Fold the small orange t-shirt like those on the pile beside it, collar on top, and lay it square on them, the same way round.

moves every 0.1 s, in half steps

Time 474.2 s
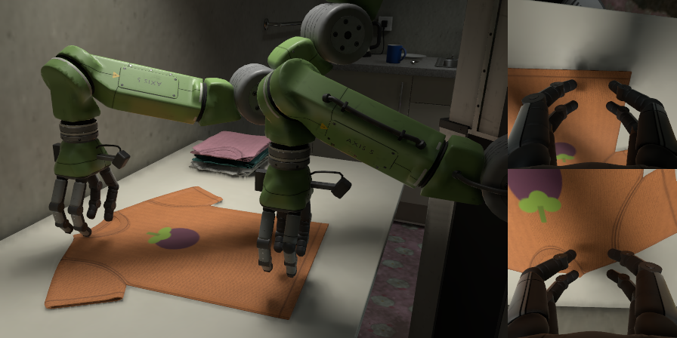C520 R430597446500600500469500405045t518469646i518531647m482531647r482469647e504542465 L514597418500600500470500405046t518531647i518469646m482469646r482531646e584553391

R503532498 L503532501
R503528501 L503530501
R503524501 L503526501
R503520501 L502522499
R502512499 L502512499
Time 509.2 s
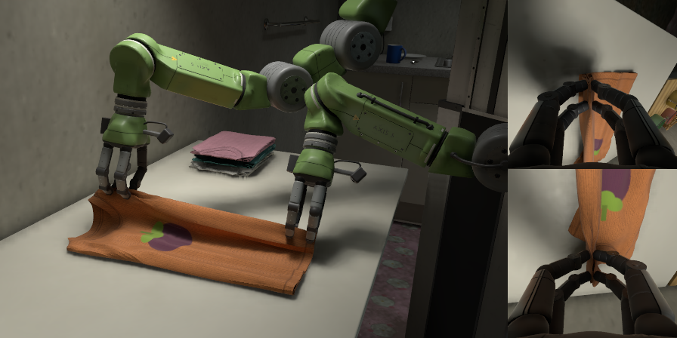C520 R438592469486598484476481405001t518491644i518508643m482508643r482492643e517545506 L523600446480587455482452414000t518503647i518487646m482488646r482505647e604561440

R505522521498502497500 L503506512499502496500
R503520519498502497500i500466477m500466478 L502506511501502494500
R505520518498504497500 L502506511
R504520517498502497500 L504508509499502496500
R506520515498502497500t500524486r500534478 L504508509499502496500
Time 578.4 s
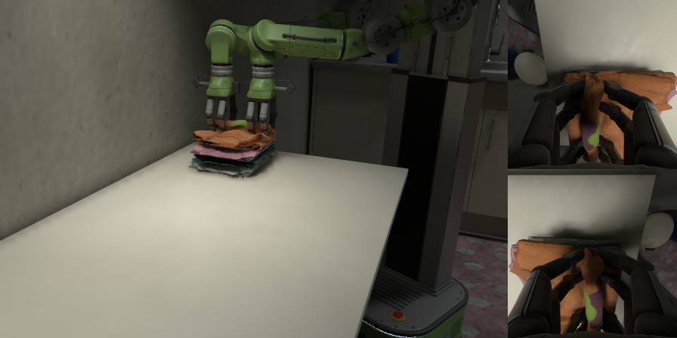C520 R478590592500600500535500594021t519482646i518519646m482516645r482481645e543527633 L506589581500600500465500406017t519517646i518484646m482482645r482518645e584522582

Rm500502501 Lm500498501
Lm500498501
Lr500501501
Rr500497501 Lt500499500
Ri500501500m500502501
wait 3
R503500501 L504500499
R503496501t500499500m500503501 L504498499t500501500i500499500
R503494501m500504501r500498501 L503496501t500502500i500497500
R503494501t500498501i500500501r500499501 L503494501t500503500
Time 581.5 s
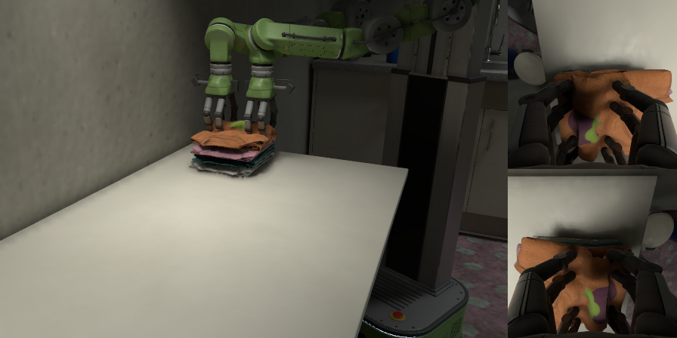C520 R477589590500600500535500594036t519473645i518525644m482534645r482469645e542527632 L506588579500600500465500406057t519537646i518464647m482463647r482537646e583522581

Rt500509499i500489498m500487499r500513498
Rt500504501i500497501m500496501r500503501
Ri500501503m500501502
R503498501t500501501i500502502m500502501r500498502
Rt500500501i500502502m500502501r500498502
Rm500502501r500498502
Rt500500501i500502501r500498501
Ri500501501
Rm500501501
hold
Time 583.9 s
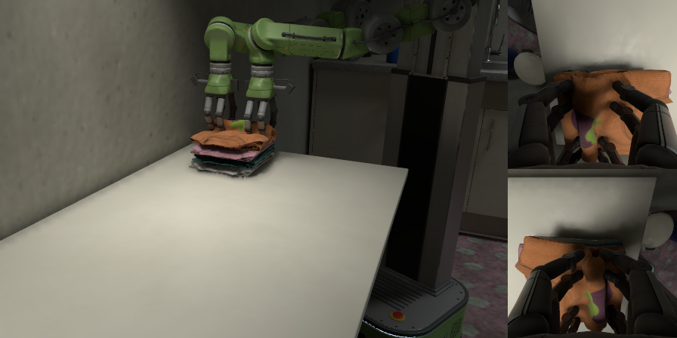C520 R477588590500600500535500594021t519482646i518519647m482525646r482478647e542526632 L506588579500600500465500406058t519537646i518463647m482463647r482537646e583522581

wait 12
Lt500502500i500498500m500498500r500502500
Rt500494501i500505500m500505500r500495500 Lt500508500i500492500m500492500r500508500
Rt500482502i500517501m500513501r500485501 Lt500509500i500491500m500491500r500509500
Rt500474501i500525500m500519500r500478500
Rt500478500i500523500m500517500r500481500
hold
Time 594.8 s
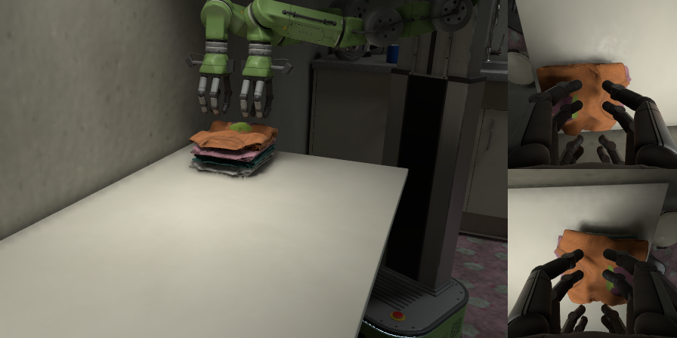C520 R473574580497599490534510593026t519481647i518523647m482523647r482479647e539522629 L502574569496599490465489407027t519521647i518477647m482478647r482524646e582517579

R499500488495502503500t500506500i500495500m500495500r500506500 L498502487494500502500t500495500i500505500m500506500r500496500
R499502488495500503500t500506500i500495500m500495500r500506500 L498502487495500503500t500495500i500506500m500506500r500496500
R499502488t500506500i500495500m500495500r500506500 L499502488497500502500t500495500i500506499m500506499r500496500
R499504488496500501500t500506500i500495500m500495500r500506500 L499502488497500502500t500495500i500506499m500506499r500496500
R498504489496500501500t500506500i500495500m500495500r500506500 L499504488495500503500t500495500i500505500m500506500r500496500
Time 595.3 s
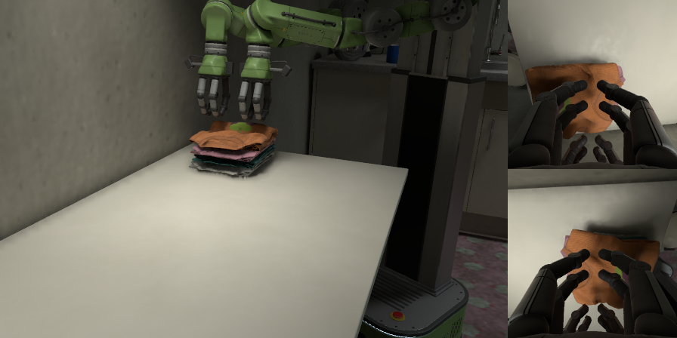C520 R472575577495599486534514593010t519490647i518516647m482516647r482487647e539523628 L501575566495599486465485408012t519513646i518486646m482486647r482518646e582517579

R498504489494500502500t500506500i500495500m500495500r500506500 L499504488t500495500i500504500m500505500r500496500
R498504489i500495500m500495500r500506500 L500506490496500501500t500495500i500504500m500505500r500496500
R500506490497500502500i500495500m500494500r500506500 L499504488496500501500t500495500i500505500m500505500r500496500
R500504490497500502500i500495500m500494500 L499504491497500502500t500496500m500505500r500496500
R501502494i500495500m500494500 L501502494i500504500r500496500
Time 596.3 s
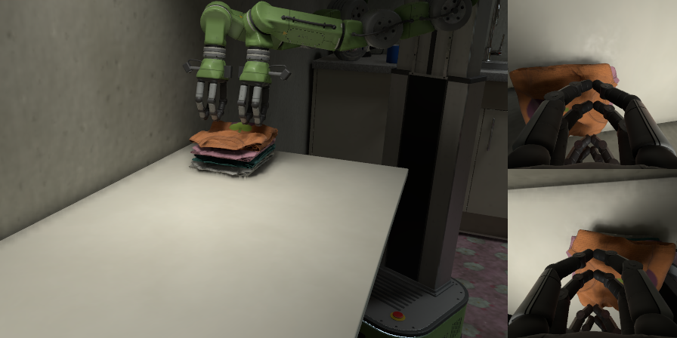C520 R471577574494598482534519592000t519496647i518508647m482508647r482495647e539524628 L500577563493598482465481408000t519506647i518493648m482494647r482508647e582518578

R503500501i500494498 L503500501t500495497i500508496m500507497r500495497
R503506501m500494498 L503506501
R503514501 L503516501t500495498r500495498
R503522501 L504524499i500507497
R503528501498500501500i500495498 L503528498
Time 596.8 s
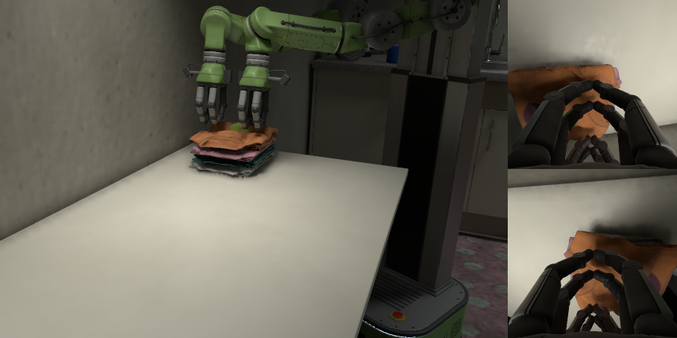C520 R471581574494598482534519592000t519496647i518508647m482507647r482495647e539525628 L500581563493598482465481408000t519506647i518494647m482496647r482508646e582519578

R503530501 L503530498500498500500m500505498
R503530501 L502530499i500506497
R503526501m500495498r500505498 L503526501t500491496i500513494m500512494r500488495
R502520499t500510496i500488495m500488495r500514494 L503520501t500480488i500529482m500527483r500473484
R503510501t500521488i500473483m500472483r500529482 L503510501t500470480i500541468m500539469r500461471
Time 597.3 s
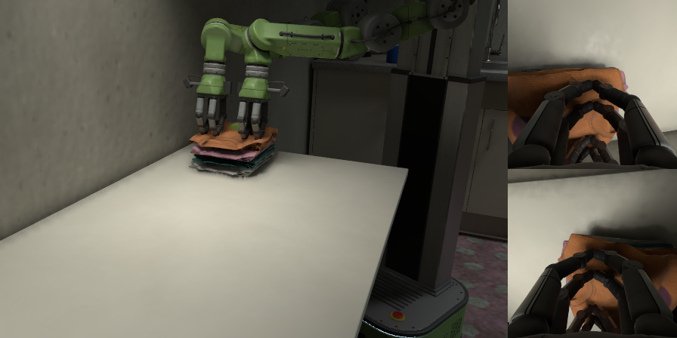C520 R471588574494598482534519592000t519497646i518508647m482507647r482496647e539527629 L500588563494598482466481408000t519505646i518495647m482497646r482507646e581520578

R504502499t500530480i500461470m500460470r500541468 Lt500470479i500542467m500540468r500461470
Rt500530479i500459469m500459469r500541467 Lt500471480m500539469r500461471
Rt500529480 L504498499i500541468
Ri500460471r500540468
hold
R503500501
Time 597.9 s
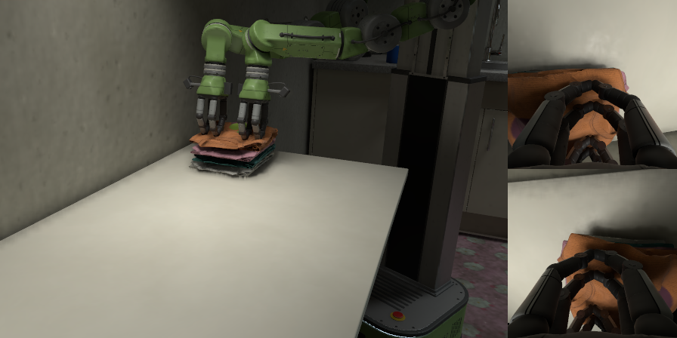C520 R471588573493598482534519592000t519498646i518507646m482506646r482497646e539527629 L500588563493598482466481408000t519504646i518495646m482497646r482507645e581521578

R502502499 L503500501
R502504499 L503502501
R502504499
R503504501 L503500498
R502504499 L503500498
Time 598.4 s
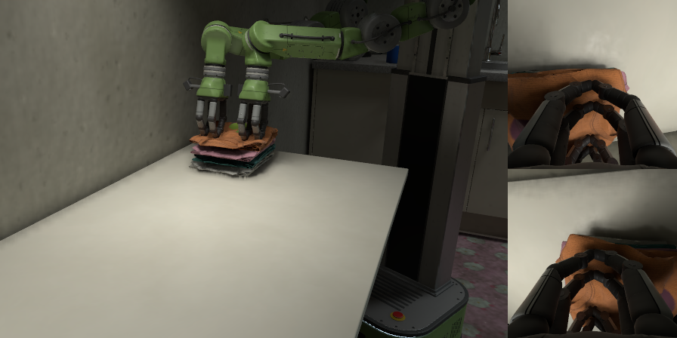C520 R471589573493598482534519592000t519498646i518507646m482506646r482497646e539528628 L500589563493598482466481408000t519504646i518495646m482497646r482507645e581521578

R502504499 L503502498
R502504499 L503504501
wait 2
R502504499
L503502498
hold
L502502499
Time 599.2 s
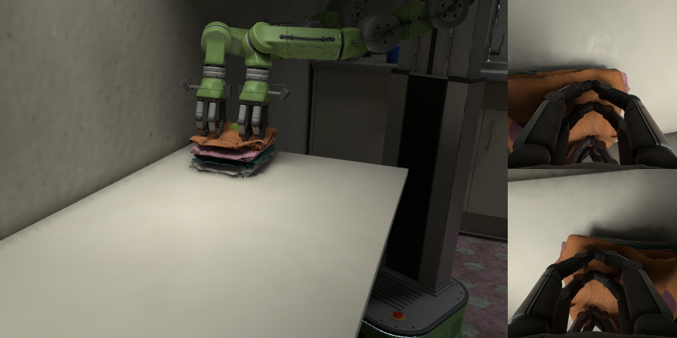C520 R471590573493598482534519592000t519498646i518507646m482506646r482497646e539528628 L500589563493598482466481408000t519504646i518495646m482497646r482507645e581521578

L502502499
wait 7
R503504498
R502504496 L502502496
R501504494 L500502493
R501504494 L499502491
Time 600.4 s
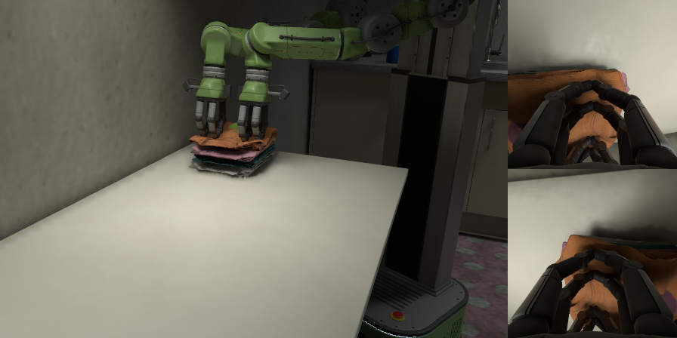C520 R471590573493598482534519592000t519498646i518507646m482506646r482497646e538527628 L500590562493598482466481408000t519504646i518495646m482497646r482507645e581521578

R502504492 L499500491
R500504490 L500502493
R500504490 L499502491
R500504493 L500502490
R500504493 L500504490
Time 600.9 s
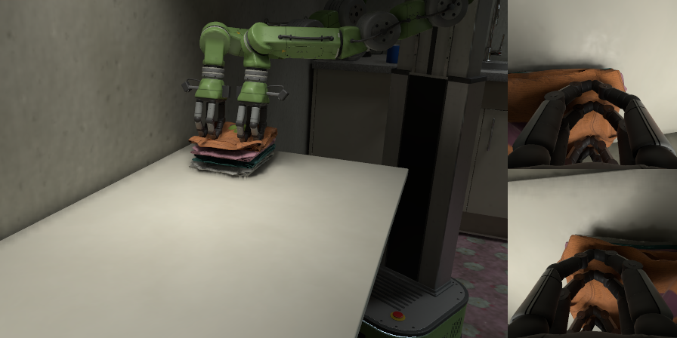C520 R470590571493598482534519592000t519498646i518507646m482506646r482497646e537527627 L499590561493598482466481408000t519504646i518495646m482497646r482507645e580520577

R500504490 L500504490
R500504490 L499502491
R502504492 L500502490
R501504494
R502504496 L501502494
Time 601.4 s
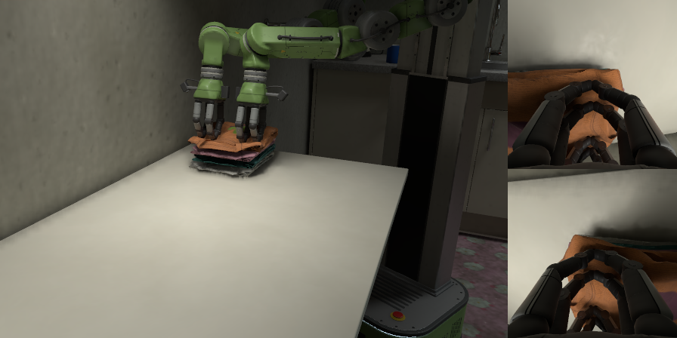C520 R469590570493598482534519592000t519498646i518507646m482506646r482497646e537526626 L498590559494598482466481408000t519504646i518495646m482497646r482507645e579519576

hold
hold
hold
hold
hold
hold
hold
hold
hold
hold
hold
hold
L502502496
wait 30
R503506498
R502506496 L501504494
R503506493 L502504492
R502506492 L500504490
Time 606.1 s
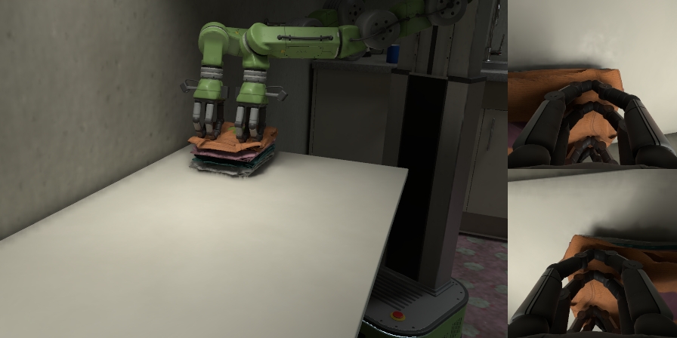C520 R469590569493598482534519592000t519498646i518507646m482506646r482497646e536526625 L498590559493598482466481408000t519504646i518495646m482497646r482507645e579519576

R500506490 L500504490
R500506490 L500504490
R500506490 L500504490
R502506492 L499504491
R502506492 L499504491
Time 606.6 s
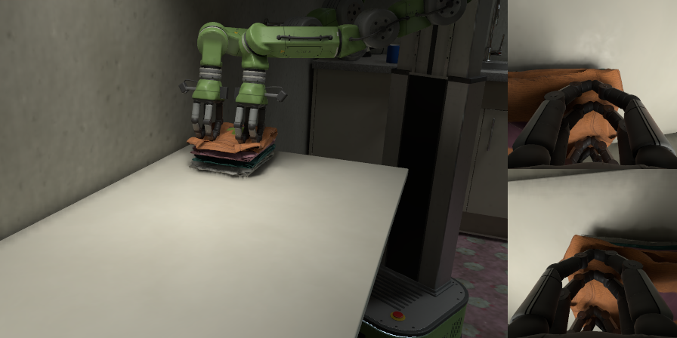C520 R469590568493598482534519592000t519498646i518507646m482506646r482497646e535525624 L498590557494598482466481408000t519504646i518495646m482497646r482507645e578518575

R499504491 L499504491
R499504491 L500504490
R502506492
R503504493 L500502493
L501502494
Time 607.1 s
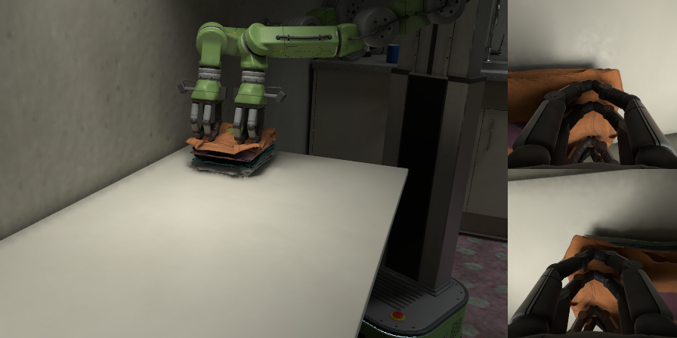C520 R468590566493598482534519592000t519498646i518507646m482506646r482497646e535524623 L497590556494598482466481408000t519504646i518495646m482497646r482507645e577517575

R502506496
hold
hold
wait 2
R503498498 L502496496
R503490498 L503488498
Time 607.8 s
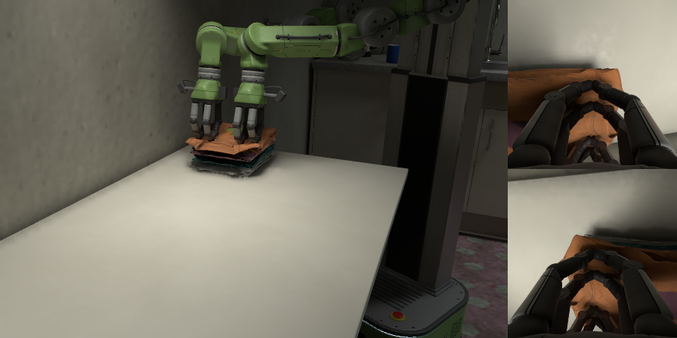C520 R468590566493598482534519592000t519498646i518507646m482506646r482497646e534524623 L497589556494598482466481408000t519504646i518495646m482497646r482507645e577517575

R503484498 L503482498
R503478501 L502476499
R504474502 L504476499
R504474502 L504474502
R503474501 L504476502
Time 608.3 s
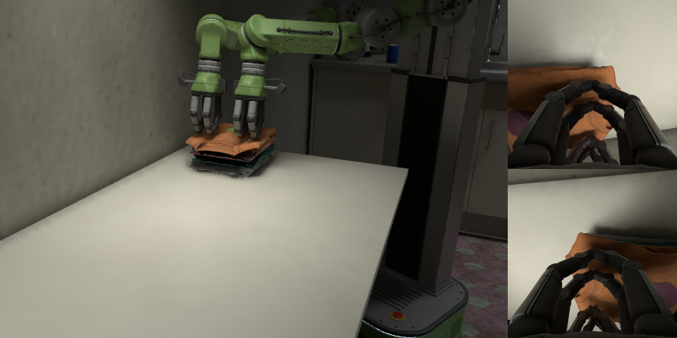C520 R468584566493598482534520592000t519498646i518507646m482506646r482497646e535523623 L497584555493598482466481408000t519504646i518495646m482497646r482507645e578517575

R503476501 L503476501
R503486501 L504486499
Rt500526481i500461472m500461471r500538470
hold
Rt500521485i500467478m500467477r500532476
R503496501t500517488i500472482m500472482r500527481 L503496501t500475484i500537473m500534474r500466476
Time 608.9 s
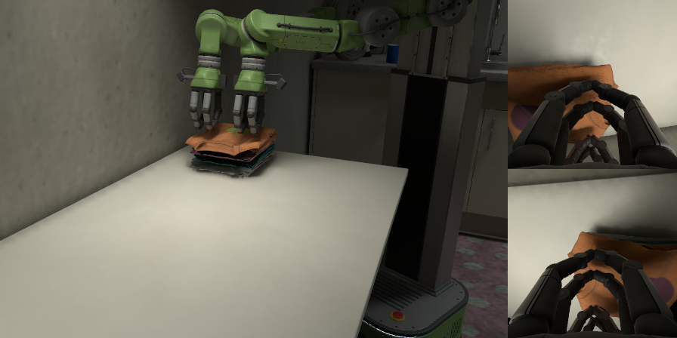C520 R468582566493598482534519592000t519498645i518507646m482507646r482497646e535522623 L497582555493598482466481408000t519504646i518495646m482497646r482507645e578517575

R503488501t500502495i500487492m500487491r500511491 L503490501t500490492i500521486m500518487r500481488
R503482501t500475502i500519501m500519501r500478501 L503482501t500522501i500485500m500482501r500515501
R504478502t500461502i500542502m500542501r500455501 L506478501t500542501i500459501m500455501r500541501
R505478504t500458502i500545503m500544502r500455502 L509476503t500539502i500456503m500453502r500544502
R506476508t500472499i500531500m500531500 L511476505t500529500i500464501m500465501r500533501
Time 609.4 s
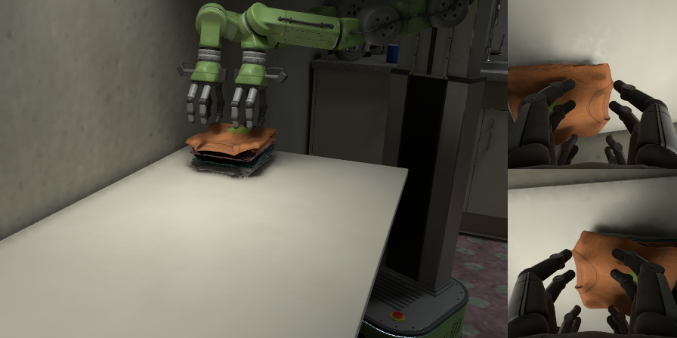C520 R468578566493598482534520592069t519457647i518543648m482543648r482458648e535521623 L498577556493598482466481408066t519542647i518460648m482459648r482542647e579516575

R506478513 L513478508t500511499i500484499m500485499
R505478514t500496499i500503499m500504499r500496499 L514480510m500496499r500504499
R504478517t499500500m500501500 L516480513i500499499
R505480518501500502500t500501501m500499500 L517478515
R507480522r500501500 L520480515t500499500r500499500
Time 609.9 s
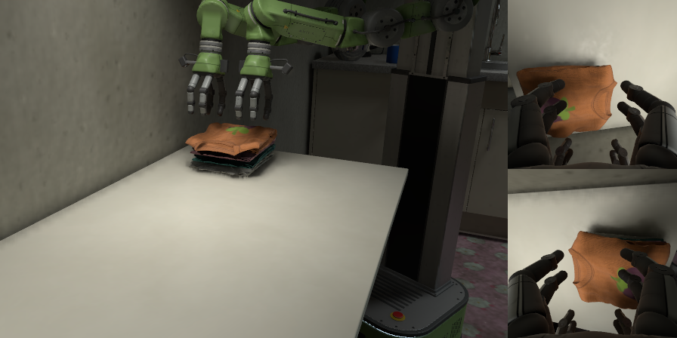C520 R469573571493598482534520592083t518451647i518549647m482550647r482451646e536521626 L501572559493598482466481408082t519549647i518451647m482451647r482549646e582517577

R507480524t500501500i500499500 L522482514m500501500
R505480525 L523484516
R507484524t500501500m500499500r500501500 L522484519i500501500r500499500
R507484524i500499500 L522484519m500501500
R506486527 L522486519499502498500
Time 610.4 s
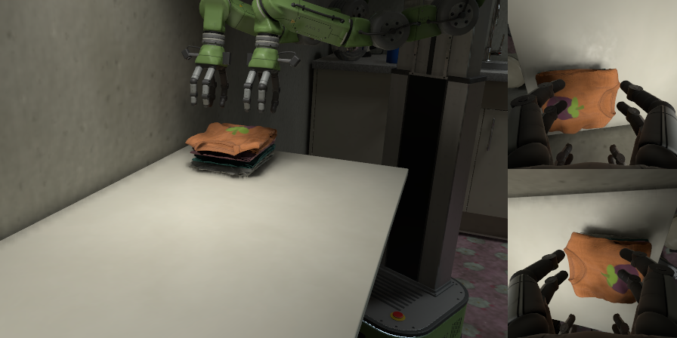C520 R470568577493598482534520592081t518452647i518549647m482549647r482451646e538521629 L506568564493598482466481408081t519549647i518452647m482451647r482549646e586519579

R506488527 L524488518
R505488525 L524488518500500500500
R507488524 L524490518
R507488524 L522490519
R506490523 L520490515
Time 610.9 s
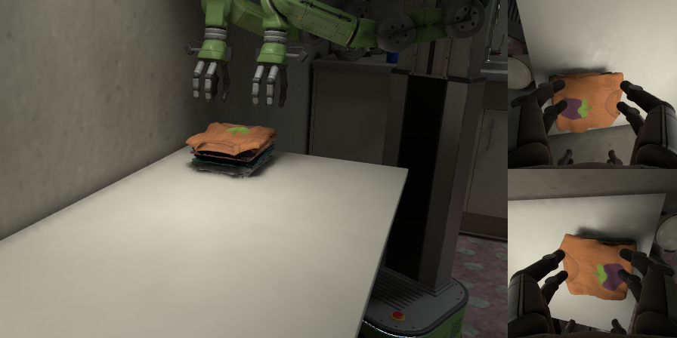C520 R471566584493598482534520592080t518452647i518548647m482549647r482451646e540522633 L511566568493598482466481408081t519549647i518452647m482452647r482548646e591521581

R505494514 L513494508
L507498503
hold
hold
hold
